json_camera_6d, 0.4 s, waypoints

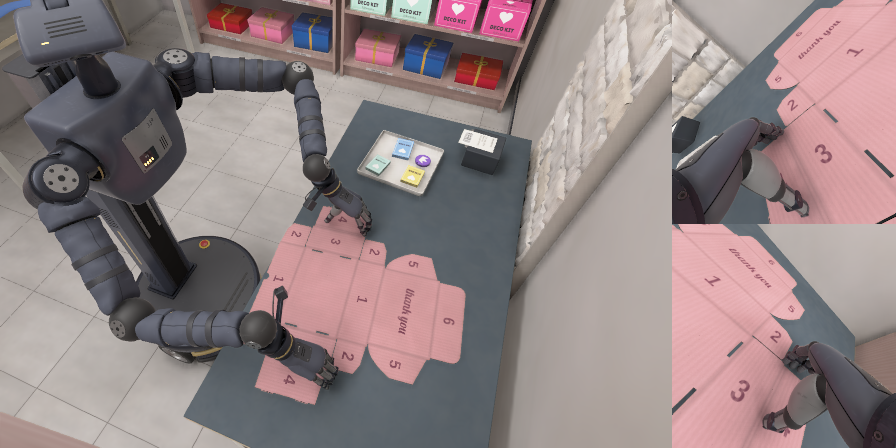R -63 336 960, -8 61 79, 98 19 -5, 81, tips 15 -1 125, 21 95 125, 4 95 126, -12 95 122, -28 96 106. L 30 5 1210, -6 57 82, -95 -29 13, 96, tips 15 12 123, 21 -106 124, 4 -107 125, -13 -107 122, -28 -104 102. Base. Camera 987, 1 -60 -80
{"right": {"position": [-0.063, 0.336, 0.960], "rotation": [0.178, -0.767, 0.617, 0.981, 0.186, -0.052], "gripper": 0.081, "thumb": [0.015, -0.001, 0.125], "index": [0.021, 0.095, 0.125], "middle": [0.004, 0.095, 0.126], "ring": [-0.012, 0.095, 0.122], "little": [-0.028, 0.096, 0.106]}, "left": {"position": [0.030, 0.005, 1.210], "rotation": [-0.314, 0.770, -0.556, -0.947, -0.293, 0.130], "gripper": 0.096, "thumb": [0.015, 0.012, 0.123], "index": [0.021, -0.106, 0.124], "middle": [0.004, -0.107, 0.125], "ring": [-0.013, -0.107, 0.122], "little": [-0.028, -0.104, 0.102]}, "base": [0.000, 0.000, 0.000]}

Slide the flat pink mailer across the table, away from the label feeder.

{"right": {"position": [-0.100, 0.308, 0.982], "rotation": [0.156, -0.769, 0.621, 0.984, 0.173, -0.032], "gripper": 0.080, "thumb": [0.015, -0.001, 0.124], "index": [0.022, 0.094, 0.125], "middle": [0.004, 0.093, 0.126], "ring": [-0.012, 0.095, 0.122], "little": [-0.028, 0.096, 0.107]}, "left": {"position": [0.010, -0.021, 1.229], "rotation": [-0.295, 0.775, -0.559, -0.953, -0.281, 0.115], "gripper": 0.096, "thumb": [0.015, 0.012, 0.123], "index": [0.021, -0.106, 0.124], "middle": [0.004, -0.106, 0.125], "ring": [-0.013, -0.107, 0.122], "little": [-0.028, -0.104, 0.102]}, "base": [-0.001, 0.000, -0.001]}
